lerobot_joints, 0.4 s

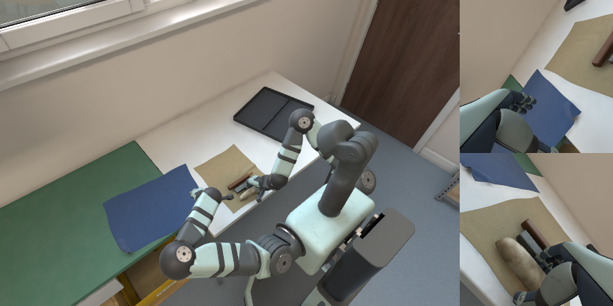R joints 128 -9 56 130 62 21 44, 386 -11 799, 1 1 -100, 100 0 1, 47, tips 13 10 105, 18 69 106, 4 69 105, -11 69 103. L joints 148 57 44 137 57 11 -26, 428 231 898, 1 0 -100, -99 15 -1, 81, tips 13 11 103, 18 -89 104, 3 -90 106, -11 -90 102. Torso joints 615. Base. Camera -92 504 1875, 51 -41 -76, -63 -78 -1
{"right_j1.pos": 127.7, "right_j2.pos": -8.8, "right_j3.pos": 55.9, "right_j4.pos": 130.0, "right_j5.pos": 62.3, "right_j6.pos": 21.3, "right_j7.pos": 43.7, "right_grip.pos": 58, "right_thumb_x.pos": 12.6, "right_thumb_y.pos": 9.6, "right_thumb_z.pos": 104.7, "right_index_x.pos": 17.7, "right_index_y.pos": 68.8, "right_index_z.pos": 105.5, "right_middle_x.pos": 3.8, "right_middle_y.pos": 68.9, "right_middle_z.pos": 105.2, "right_ring_x.pos": -10.8, "right_ring_y.pos": 68.6, "right_ring_z.pos": 102.6, "left_j1.pos": 148.0, "left_j2.pos": 57.5, "left_j3.pos": 43.7, "left_j4.pos": 137.5, "left_j5.pos": 57.3, "left_j6.pos": 11.0, "left_j7.pos": -25.5, "left_grip.pos": 100, "left_thumb_x.pos": 12.7, "left_thumb_y.pos": 10.9, "left_thumb_z.pos": 103.1, "left_index_x.pos": 17.6, "left_index_y.pos": -89.3, "left_index_z.pos": 103.9, "left_middle_x.pos": 3.1, "left_middle_y.pos": -89.6, "left_middle_z.pos": 105.6, "left_ring_x.pos": -10.8, "left_ring_y.pos": -90.1, "left_ring_z.pos": 101.8, "t1.pos": 615.2, "forward.pos": 0.0, "left.pos": 0.0, "turn_left.pos": 0.0}

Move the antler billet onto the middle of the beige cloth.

{"right_j1.pos": 127.5, "right_j2.pos": -8.4, "right_j3.pos": 55.6, "right_j4.pos": 129.3, "right_j5.pos": 61.8, "right_j6.pos": 21.3, "right_j7.pos": 42.6, "right_grip.pos": 48, "right_thumb_x.pos": 12.6, "right_thumb_y.pos": 14.6, "right_thumb_z.pos": 104.7, "right_index_x.pos": 17.7, "right_index_y.pos": 68.1, "right_index_z.pos": 105.8, "right_middle_x.pos": 2.9, "right_middle_y.pos": 63.9, "right_middle_z.pos": 105.2, "right_ring_x.pos": -10.8, "right_ring_y.pos": 63.6, "right_ring_z.pos": 102.6, "left_j1.pos": 148.0, "left_j2.pos": 57.5, "left_j3.pos": 43.7, "left_j4.pos": 137.5, "left_j5.pos": 57.3, "left_j6.pos": 11.0, "left_j7.pos": -25.5, "left_grip.pos": 100, "left_thumb_x.pos": 12.6, "left_thumb_y.pos": 11.1, "left_thumb_z.pos": 103.4, "left_index_x.pos": 17.5, "left_index_y.pos": -89.6, "left_index_z.pos": 104.7, "left_middle_x.pos": 3.1, "left_middle_y.pos": -89.8, "left_middle_z.pos": 105.5, "left_ring_x.pos": -10.7, "left_ring_y.pos": -90.3, "left_ring_z.pos": 101.7, "t1.pos": 615.2, "forward.pos": 0.0, "left.pos": -0.1, "turn_left.pos": 0.0}
